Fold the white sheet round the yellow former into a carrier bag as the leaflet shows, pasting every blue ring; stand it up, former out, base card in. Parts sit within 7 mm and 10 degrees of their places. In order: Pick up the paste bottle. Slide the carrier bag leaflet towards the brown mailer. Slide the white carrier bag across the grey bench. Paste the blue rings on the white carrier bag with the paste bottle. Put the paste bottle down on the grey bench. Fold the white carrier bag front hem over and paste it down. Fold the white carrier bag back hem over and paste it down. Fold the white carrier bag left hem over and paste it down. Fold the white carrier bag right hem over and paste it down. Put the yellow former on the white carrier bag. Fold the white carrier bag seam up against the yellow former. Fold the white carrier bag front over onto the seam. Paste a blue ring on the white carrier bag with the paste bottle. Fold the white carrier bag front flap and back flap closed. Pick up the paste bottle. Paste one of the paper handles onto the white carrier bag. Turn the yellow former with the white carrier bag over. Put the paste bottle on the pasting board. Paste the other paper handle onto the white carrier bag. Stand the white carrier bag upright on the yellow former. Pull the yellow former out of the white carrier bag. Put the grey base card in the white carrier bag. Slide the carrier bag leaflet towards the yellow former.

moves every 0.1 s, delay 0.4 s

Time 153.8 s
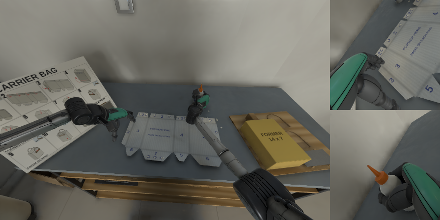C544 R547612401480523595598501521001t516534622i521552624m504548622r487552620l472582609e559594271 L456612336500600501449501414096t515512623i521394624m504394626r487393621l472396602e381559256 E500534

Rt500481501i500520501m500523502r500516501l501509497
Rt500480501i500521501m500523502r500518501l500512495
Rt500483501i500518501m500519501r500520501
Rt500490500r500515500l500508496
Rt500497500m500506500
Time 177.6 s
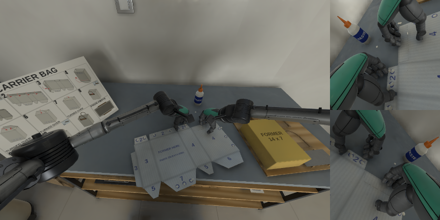C544 R549621346497600498469501595040t515519624i521574625m504575625r487575622l472577609e613535271 L519621349501600497433498426040t515481624i521426625m504426625r487425621l472423609e430573288 E500534

Lm500499501
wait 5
Lm500498501
Li499500500
Ri500500499m500502502
hold
hold
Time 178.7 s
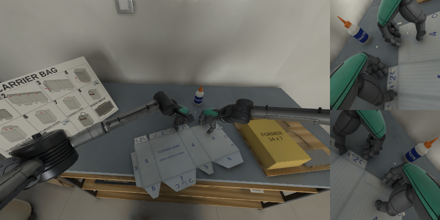C544 R549621346497600498469501595040t515519624i521574626m504574625r487575622l472577609e613535271 L519621349501600497433498426040t515481624i521426625m504426625r487425621l472423609e430573288 E500534

hold
Ri500500501 Li501500500m501499501
hold
hold
Lt499500500
hold
hold
Lm500499501
hold
hold
Ri500500499
hold
Rm500502503
Ri500500501 Li500499501
Lm500499502
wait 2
Li500499500
Rm500503501 Lm500499501
